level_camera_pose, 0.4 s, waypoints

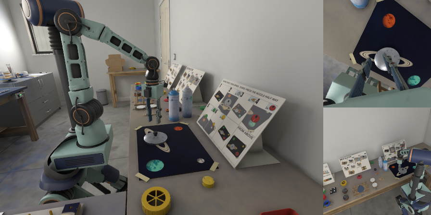R -51 344 788, 0 100 1, 83 1 -56, 42. Base. Camera 1256, -1 34 94, 100 3 0
R487586447500600501583501444042 B500500500

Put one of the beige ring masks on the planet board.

R482580467500600501583501444045
